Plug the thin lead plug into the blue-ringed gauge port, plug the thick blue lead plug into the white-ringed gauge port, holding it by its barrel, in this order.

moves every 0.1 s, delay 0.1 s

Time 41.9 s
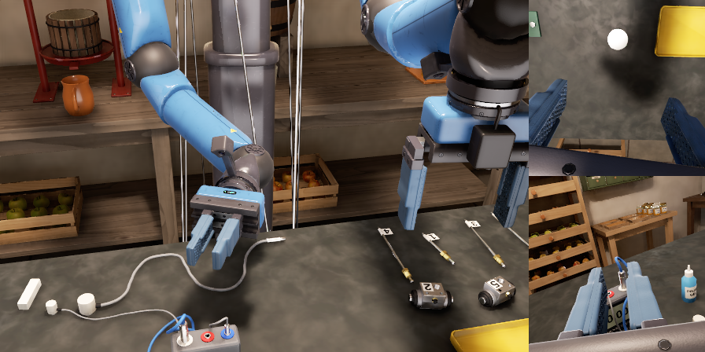C531 R481607381476500403403500524022e447586498 L551582367500600500600500505094e547548443

hold
hold
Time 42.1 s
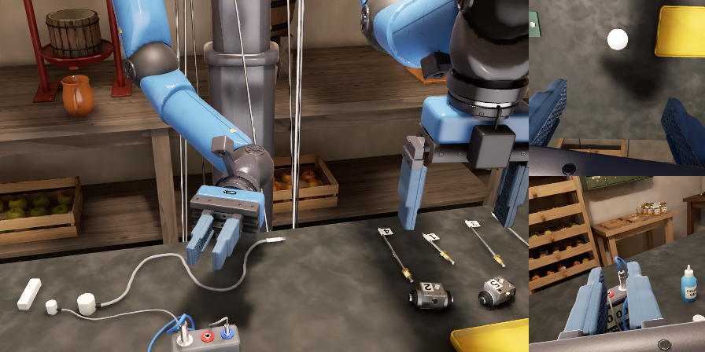C531 R481607381476500403403500524022e447586498 L551582367500600500600500505094e547548443

done
